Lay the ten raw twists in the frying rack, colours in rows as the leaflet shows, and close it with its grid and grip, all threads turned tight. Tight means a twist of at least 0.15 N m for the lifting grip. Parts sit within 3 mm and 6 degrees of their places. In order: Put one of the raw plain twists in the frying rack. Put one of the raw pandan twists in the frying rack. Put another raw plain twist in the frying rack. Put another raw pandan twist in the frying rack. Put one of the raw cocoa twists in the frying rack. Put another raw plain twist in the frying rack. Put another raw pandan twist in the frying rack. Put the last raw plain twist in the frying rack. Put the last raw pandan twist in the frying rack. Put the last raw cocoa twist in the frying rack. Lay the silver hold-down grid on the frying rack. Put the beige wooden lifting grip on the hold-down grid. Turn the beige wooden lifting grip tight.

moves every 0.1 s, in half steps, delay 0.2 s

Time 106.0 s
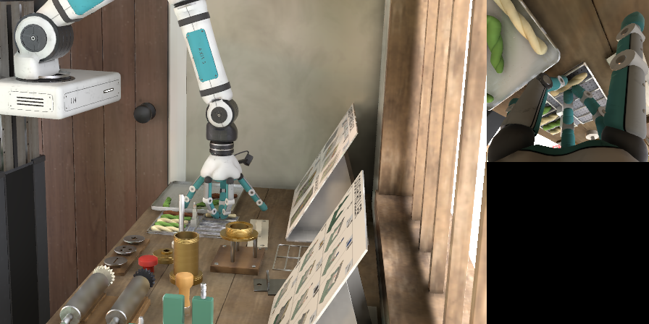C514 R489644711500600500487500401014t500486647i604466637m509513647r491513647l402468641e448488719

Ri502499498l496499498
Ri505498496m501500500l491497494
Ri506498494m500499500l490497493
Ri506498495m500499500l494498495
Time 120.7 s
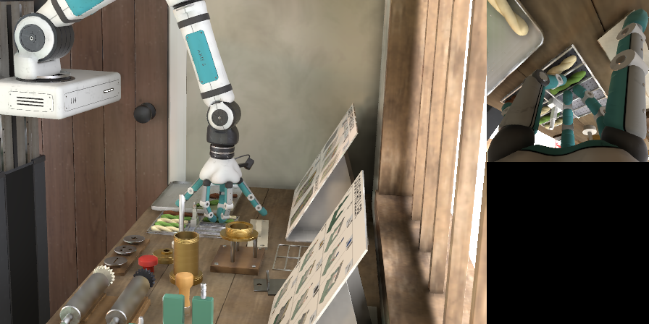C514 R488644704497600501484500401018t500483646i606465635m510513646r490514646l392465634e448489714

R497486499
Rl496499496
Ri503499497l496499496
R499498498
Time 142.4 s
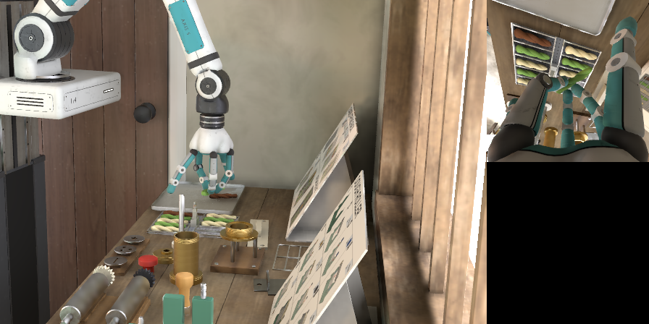C514 R483625701499600500565500424011t500487646i600467640m508511647r492511646l402468641e435474716

R495502473500562500500m498495498
R498502473500560500500
R498504473500558500500
R499506475500554500500
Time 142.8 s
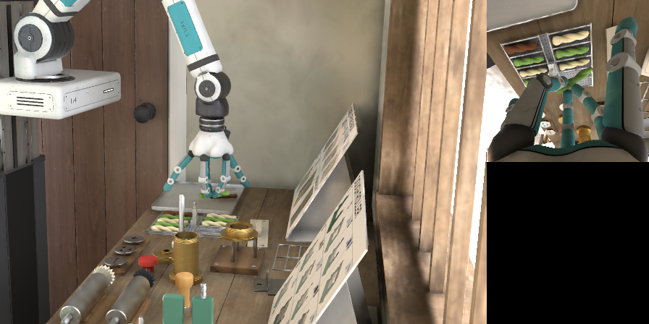C514 R483626695499600500523500403011t500487646i600467640m508511647r492511646l402468641e435475712

R498510478500544500500
R497512480499530498500
R498508489499516498500i504499497m498499498r503498499
R498500497m498500499
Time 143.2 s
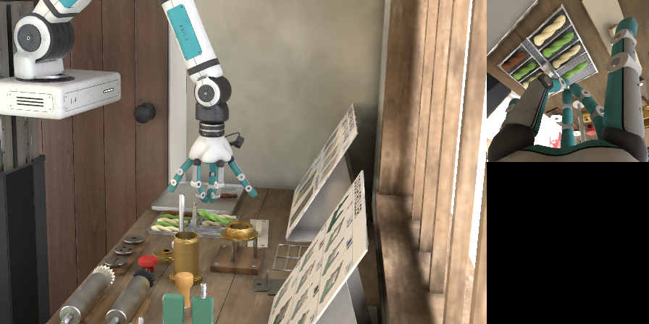C514 R483628690499600501486501401006t500490645i600467640m507507646r491510646l402468641e436477709

Rt500499502i513496489m498500501r501500501l485495488
Rt500501502r502498501
Ri510497491m498499501
Rt500504501m496496503r504496500
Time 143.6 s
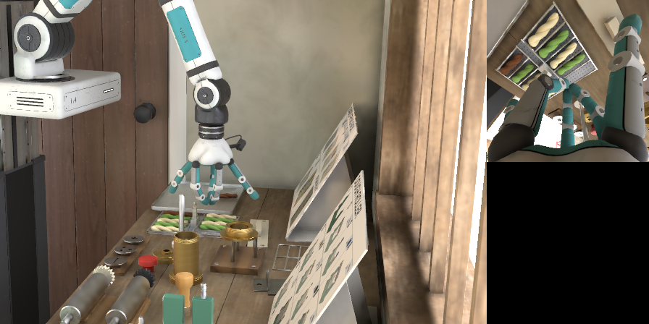C514 R483629689499600500482500402005t500490645i605466636m506507646r492510646l396466636e436478708

R500504500t500496501m500501502r500501500l498500499
R504516502500502500500t500492500m504507498r498504499
R506528506t500491499m502505495r497506499
R502532503m505508499
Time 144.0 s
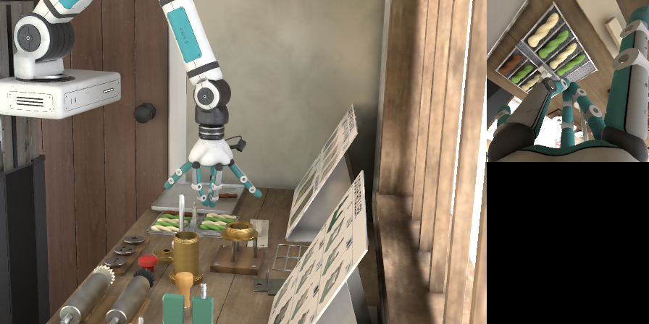C514 R483630689499600500482500402003t500490647i609465633m506506650r492509647l387463628e437478708

R500530500t500497500m503505500
R497530499
R497530499
R499526498
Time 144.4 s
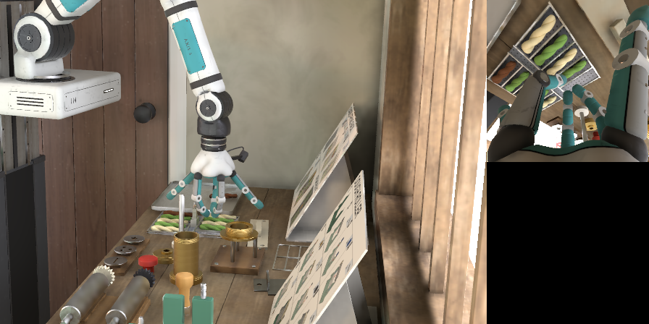C514 R484637690499600500481500402018t500483646i609465633m510513646r490514647l387464629e441483707

R497522499
R498516501
R498510501
hold
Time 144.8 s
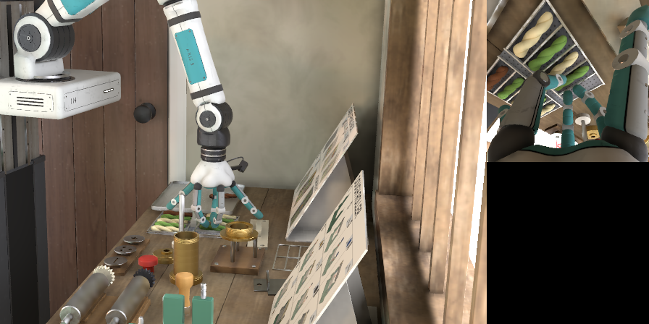C514 R484643690499600500481500402019t500483647i609465633m510514646r490514647l387464629e444487706

Ri503499498
hold
Rt500502500i503499497m499499500r501498500
Rt500505500m497497500r503496500
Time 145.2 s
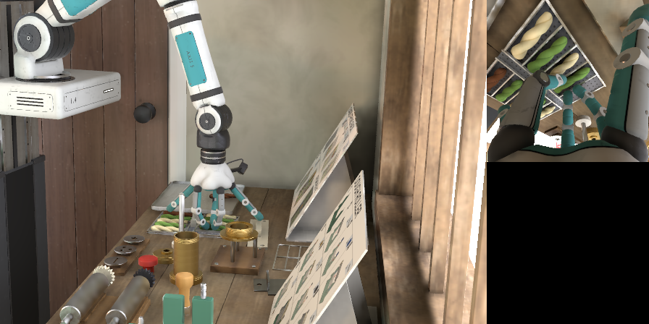C514 R484644690499600500481500402018t500483647i610464632m510514646r490514647l387464629e445488705

Rr503496500
Rt500505500m497496500r503496500
Rt500505500m497496500r503495500
Rt500499500m497496500r500499499
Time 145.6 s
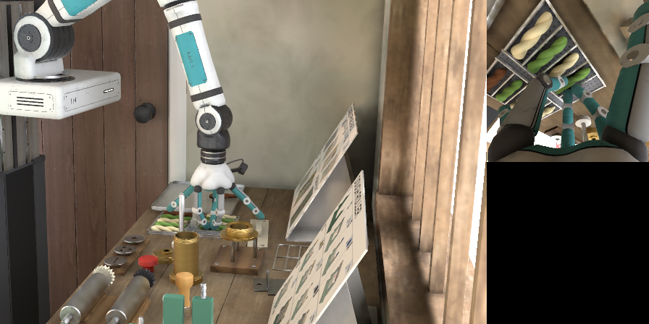C514 R484644690499600500481500402011t500487647i612464629m508511647r492511647l387464629e445488706

Rt500502499m499498499r502497498
Rt500503498i497501502r503497497l502500501
Ri496501504l503501502
R496500498500498500500i495501504r502497499l503501503
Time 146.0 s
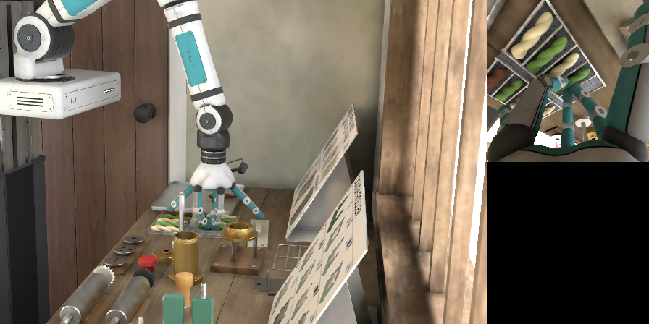C514 R484644690499600500481500402008t500487647i612464629m507509647r492510647l387464629e445488706

R495500496500496500500i496501503l504501504
R495498496500496500500i497501502m499499499
R495500496500496500500t500502499i499501501r501498499l502501502
Rt500499500i501500500m499500500r500500499l498500498
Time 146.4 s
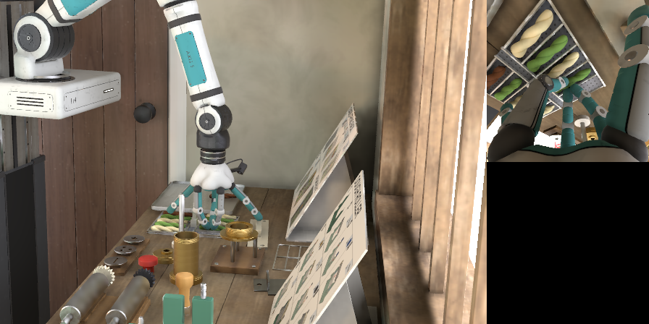C514 R484644690499600500483500401008t500488647i608464633m507509647r493510647l391465633e445488705

Rm500501500r500501500l497499497
Rt500498500m501501500r499502500l497499497
Ri501500499m501502500l498499498
Rt500498500m501502500r499502500
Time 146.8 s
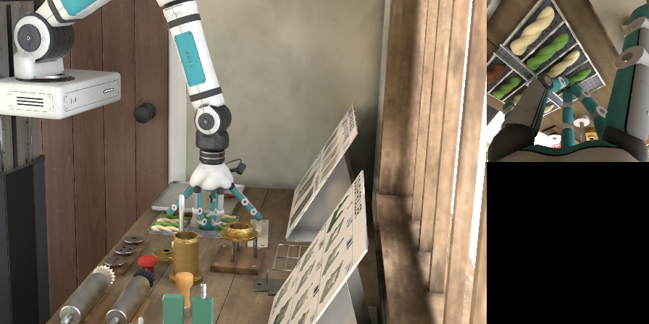C514 R484644689499600500484500401008t500488646i610464632m507510647r492510647l393465634e445488705

Rt500495501m503504500r498504500
Rt500494501i503499498
Rt500496500i504499497
Rt500499500i504499496r499501500
Ri502500498
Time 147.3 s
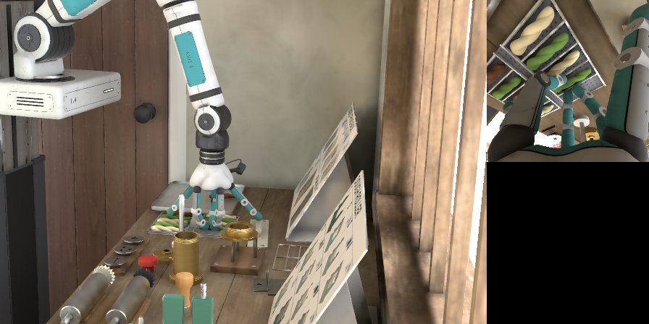C514 R484644689499600500484500401018t500482647i610464631m510513646r490514647l393465635e445488705

Ri501500499
R500496500l496499497
R500490500
R497486499
Rl496499496
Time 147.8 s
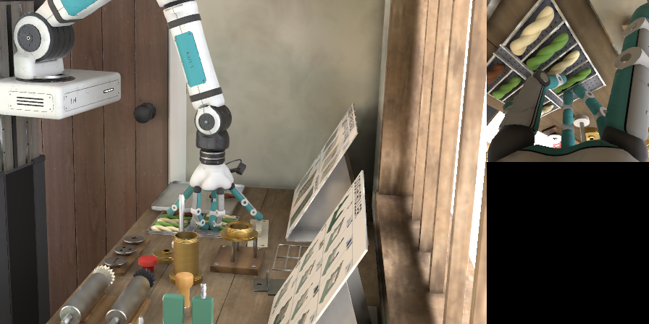C514 R484644689499600500484500401019t500482647i611464631m510514647r490514647l393465634e445488705

R497496499l497499497
hold
hold
R499478503
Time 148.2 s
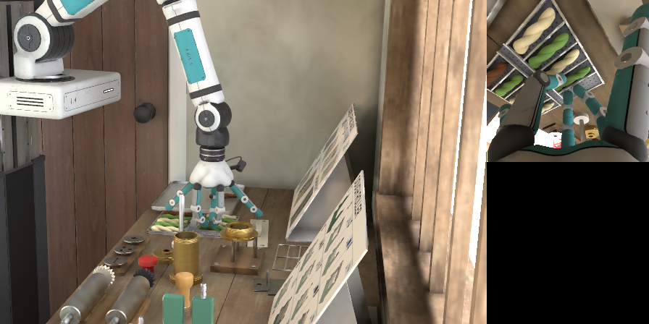C514 R484642689499600500484500401019t500482647i611464631m510514647r490514647l388464630e444487705

R499458510
R500448526500498500500
R499448545500496500500t500499500m501501500r499501500
R503454566500494500500t500497500m501502500r498502500
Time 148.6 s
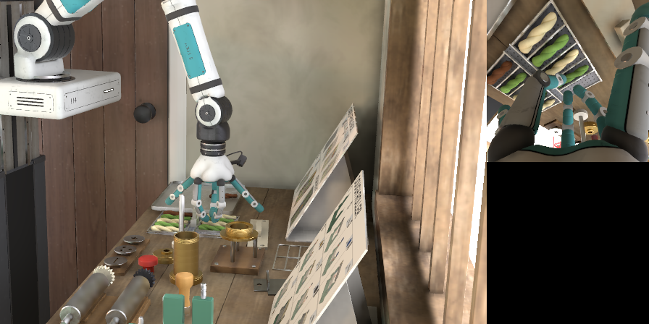C514 R484637690499600500484500401019t500482647i611464631m510514647r490514647l387464629e442484707

R503464585500490500500
R504476601500490500500
R506486613500490500500
R507492618502488499500
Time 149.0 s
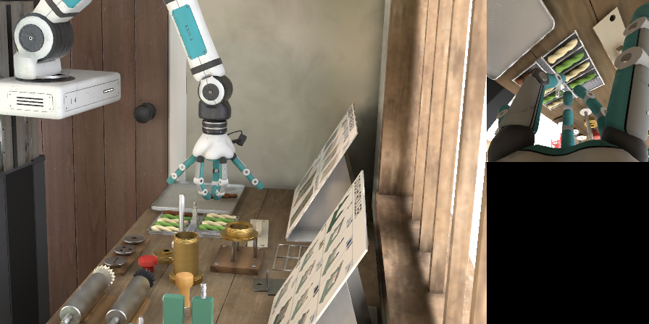C514 R485628704499600500489500401023t500480647i611464631m511515646r488516647l387464629e437476717

R505496619502488499500
R505500619503490501500
R504504617503490501500
R504510610502490499500
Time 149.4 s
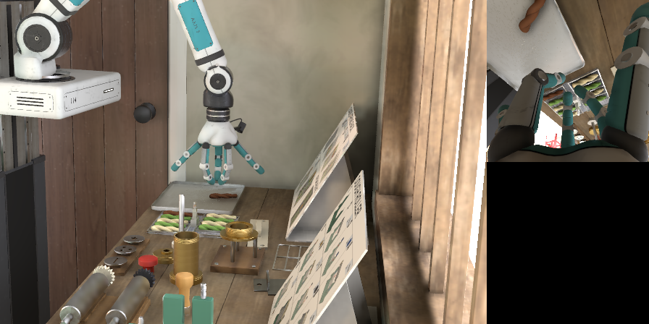C514 R486626730500600499498499400024t500479647i611464631m511516647r488516647l387464629e437474732

R504518598502490499500
R504524575502490499500
R503526550502490499500
R501528528502492499500
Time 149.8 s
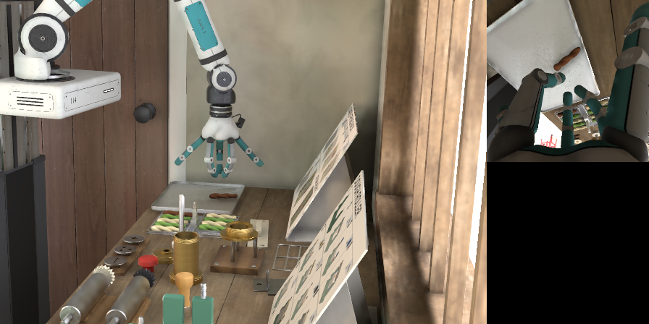C514 R487629755500600499505499400024t500479647i611464631m511516647r488516647l387464629e439477745

R498528513502494499500
R498516504
hold
hold
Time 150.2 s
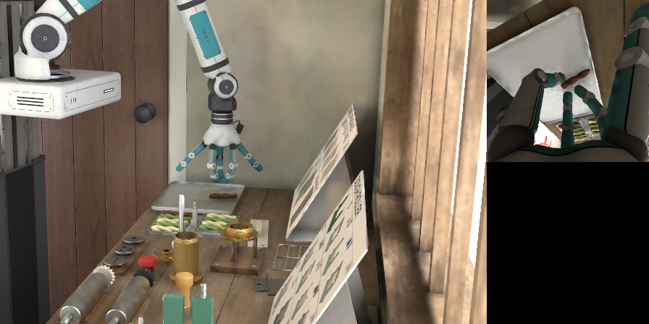C514 R488635763500600499512499401024t500479647i611464631m511516647r488516647l387464629e443482751

hold
R499512484
R503526470500502500500
R502532473
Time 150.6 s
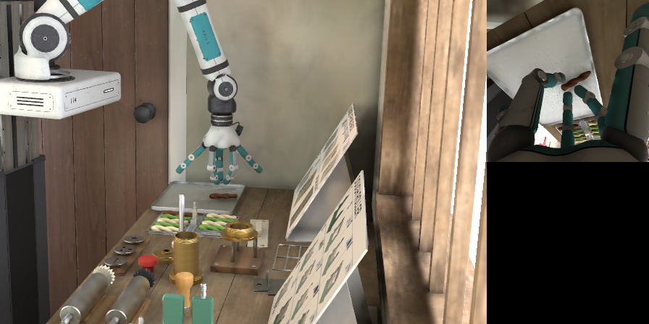C514 R488636763500600500512500401024t500479647i611464631m511516647r488516647l387464629e443482751

R501528483
R496522490
R495514496
R497508499
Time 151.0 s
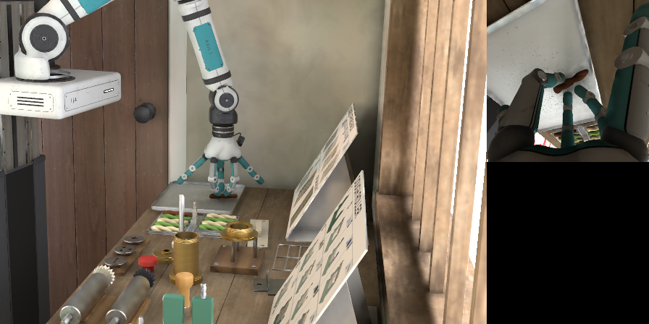C514 R489643758500600500511500401024t500479647i611464631m511516647r488516647l387464629e447487749

hold
hold
Rt500503500i501499499m499499500r502498500
Rt500506500m497496500r504496500
Rr504495500
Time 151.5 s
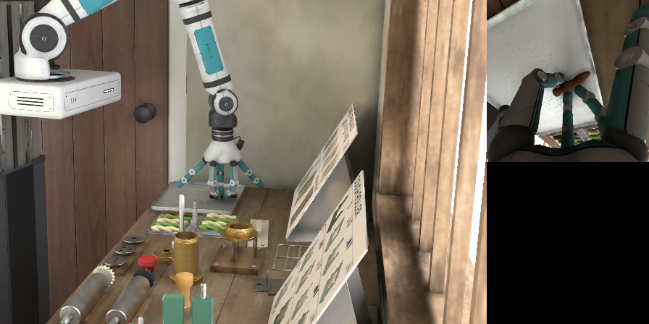C514 R489645758500600500511500401024t500479647i611464631m511516647r488516647l387464629e448489749

Rt500506500i501500499m497496500r504495500
Rt500502500m497495500r504495500
Rt500502499m499499500r501498499
Rt500506496i499500500m498497497r503496496l502500502
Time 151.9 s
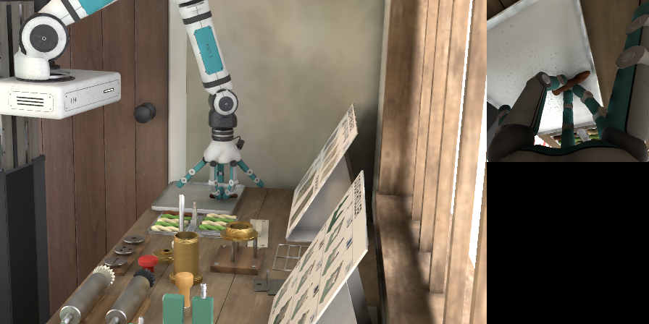C514 R489645758500600500511500401015t500485648i612463630m509513647r491513648l387464629e448489749

Rt500507496i497501502m498497497r503496496l506502505
R499496498t500507497i496501503m498496498r503495497
R499488498i498501502l506502505
R497478499l506502505
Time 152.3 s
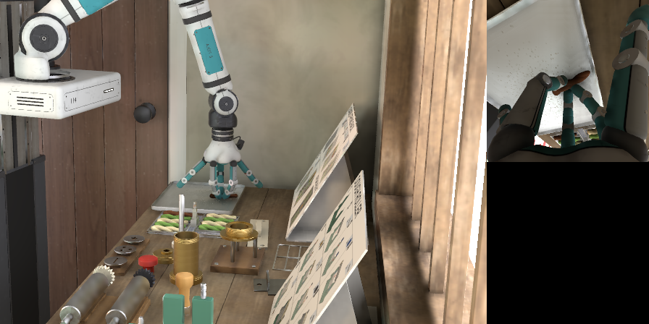C514 R489645758500600500511500401012t500486647i608465634m508512646r492512647l389464631e448489749

R497466499i501500499l506502505
R496460498
R496472498
Ri497501502m497497498r502495498
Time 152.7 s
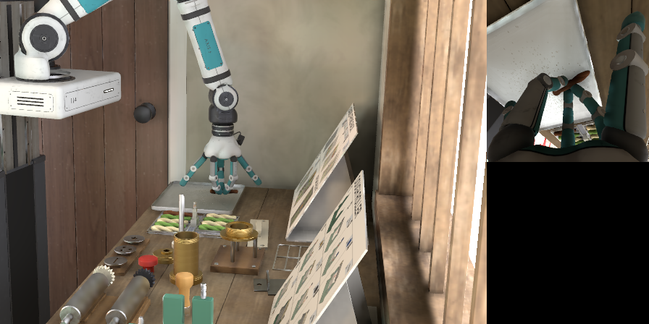C514 R489640758500600500511500401011t500486647i605466636m508511647r492512647l397467637e446485748

Ri496501503l500500499
hold
R499494498i497501502l501500500
R498476492i499500500l503501502
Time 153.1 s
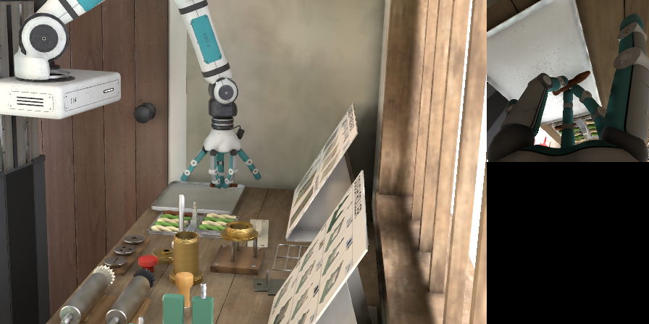C514 R489637758500600500511500401011t500486647i602467638m508511647r492511647l399468639e444483748

R496458482
R494452464501502502500i499500501
R493456443501504502500i498501501
R493468415500508500500
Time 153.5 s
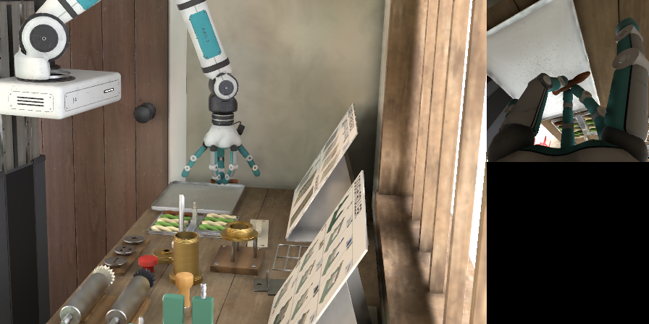C514 R489632756500600500511500401011t500486647i600467639m508511647r492511647l402468640e442480746

R490480391500510500500
R488488378498512501500
R488494374498512501500
R490498373500512500500m499496497
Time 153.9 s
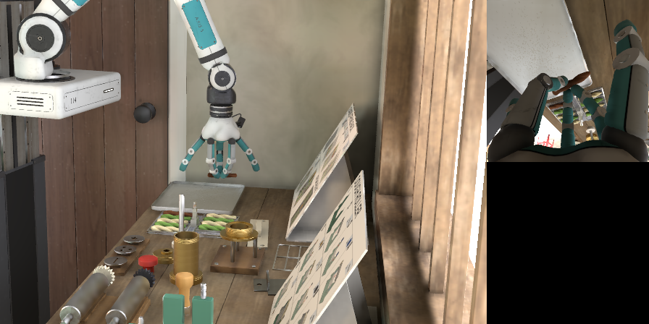C514 R488625738500600501506501400011t500486647i597468641m508511647r492511647l403469641e437474735

R490500373498512501500
R490500373498512501500
R489500375498512501500
R488504390498512501500
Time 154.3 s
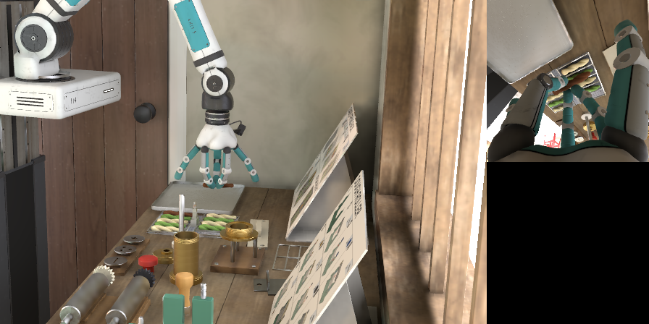C514 R486625710499600501496501400011t500486647i597468640m508511646r492511647l403469641e436474720

R489510410498512501500
R496514439497510499500
R497516464497506499500m499497499
R498510485
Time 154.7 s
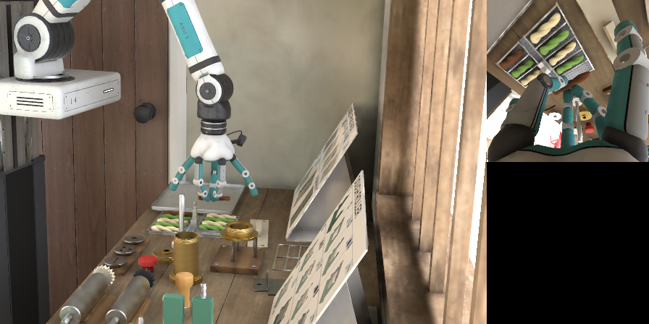C514 R484626686498600501487501401011t500486647i598468640m508511646r492511647l403469641e435477707

hold
hold
hold
hold
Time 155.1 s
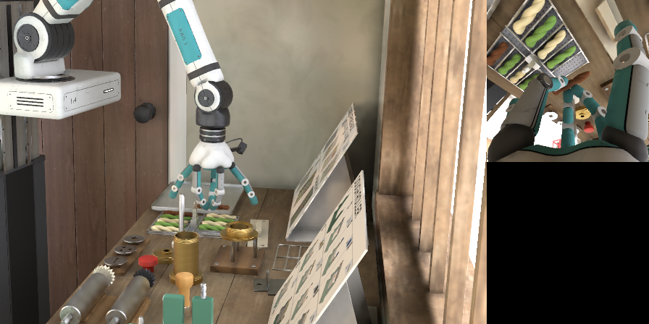C514 R484629681498600500484500401011t500486647i598468640m508511646r492511647l403469641e436479704

hold
hold
R498498501
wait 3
R497518499500498500500
R496538500500496500500
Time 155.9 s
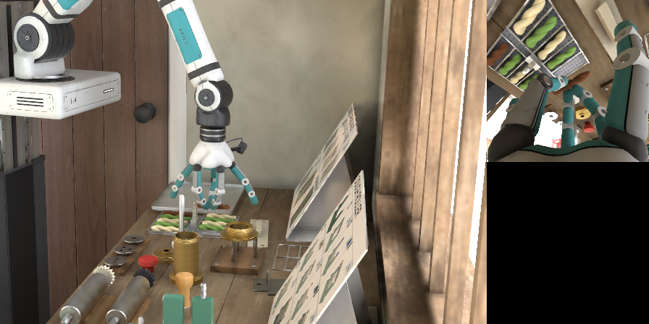C514 R484629682499600500484500401011t500486647i598468640m508511646r492511647l403469641e436479704

R498546501502496499500
R498544501502496499500
R496538500
R497528499
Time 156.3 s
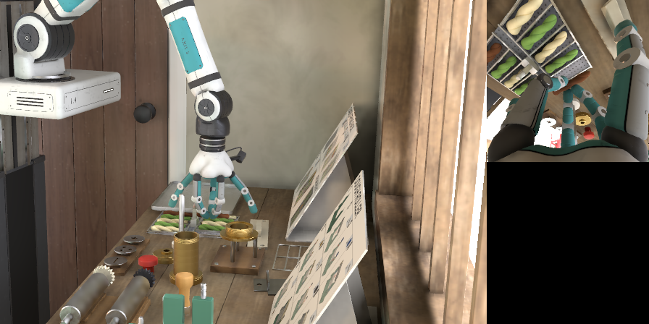C514 R484636682498600500486500401011t500486647i598468640m508511646r492511647l403469641e440484703

R497518499
R497512499t500504498m499498499r502497498
R497510499t500501499m500499499r501499499
Rt500499500m500501500r499500500
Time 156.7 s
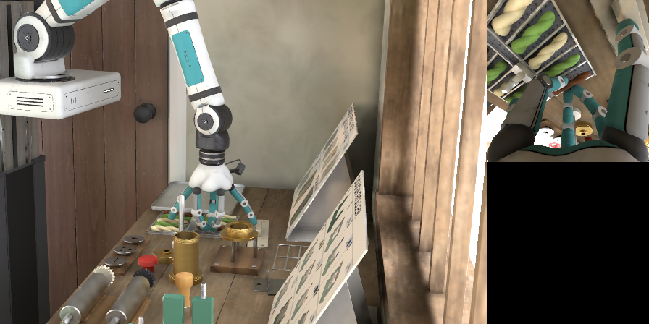C514 R484642682499600501488501401011t500486647i599468640m508511646r492511647l403469641e443488701

Rr499500500
Rt500499500m501501500r499501500
Rm501501500
Rt500498500m502502500r498503500
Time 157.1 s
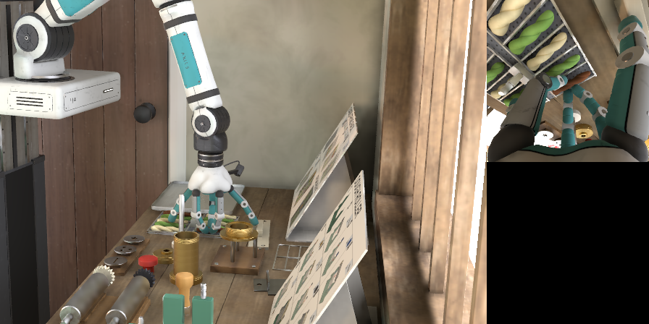C514 R484643682501600501488501401013t500485647i601467638m508512646r492512647l403469641e443489700

Ri495502503m502502500
Ri494502504m501501500r499502500
hold
Ri493503504m500499500
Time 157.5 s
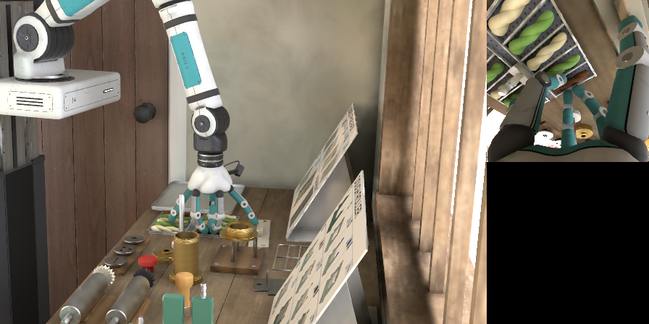C514 R484643682501600501488501401018t500483648i601467638m510514646r490514647l403469641e443489700

R498502501499500506500i493503505
Ri492503505
R496496500i492503505
R496492500
R496492500i492503504
